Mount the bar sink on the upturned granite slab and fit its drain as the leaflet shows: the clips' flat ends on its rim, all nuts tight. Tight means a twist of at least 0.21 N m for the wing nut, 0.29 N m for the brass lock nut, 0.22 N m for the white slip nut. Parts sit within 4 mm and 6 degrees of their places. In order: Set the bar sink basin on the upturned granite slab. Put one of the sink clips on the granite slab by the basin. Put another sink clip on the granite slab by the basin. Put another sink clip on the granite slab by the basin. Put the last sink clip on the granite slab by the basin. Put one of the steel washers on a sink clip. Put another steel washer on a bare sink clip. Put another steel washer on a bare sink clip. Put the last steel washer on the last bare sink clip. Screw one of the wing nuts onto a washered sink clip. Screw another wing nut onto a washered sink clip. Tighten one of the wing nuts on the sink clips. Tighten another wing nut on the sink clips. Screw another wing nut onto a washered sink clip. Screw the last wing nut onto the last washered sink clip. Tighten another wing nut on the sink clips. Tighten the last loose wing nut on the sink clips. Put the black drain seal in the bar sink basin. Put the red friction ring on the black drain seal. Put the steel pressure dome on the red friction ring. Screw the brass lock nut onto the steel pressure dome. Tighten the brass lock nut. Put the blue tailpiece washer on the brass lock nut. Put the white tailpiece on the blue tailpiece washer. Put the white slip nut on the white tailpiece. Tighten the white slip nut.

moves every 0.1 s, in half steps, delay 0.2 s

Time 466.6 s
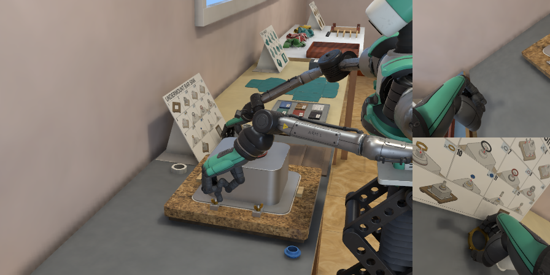C521 R530681711500600500423500564053t515516624i521583625m504584625r487576622l473578609e619589673 L509626486500600500598500478000t522456581i517452625m506457575r490460566l478462560e602577431

R500468500t501518497i499486499m501491499
R500476500t501518498i499486499e507484505
Rt501522496i499484498m500490498e499488502
Rt502529494i499482498m500489498
Rt503534492i499480497
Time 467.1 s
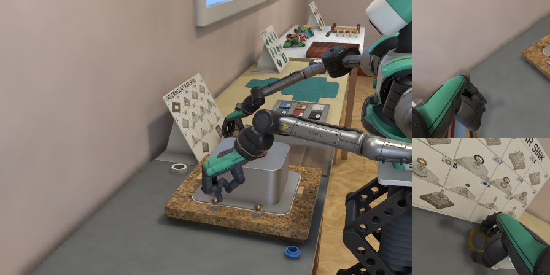C521 R530674711500600500423500564054t515513625i521582625m504582626r487575622l473578609e621586675 L509626486500600500598500478000t522456581i517452625m506457575r490460566l478462560e602577431

Rt503537490i499478496m501488497
R500496496t503538489m501487497
R501486481500498500500t503537490
R502474462500496500500t503535491
R505460439500494500500t503532492i499480497m501488498
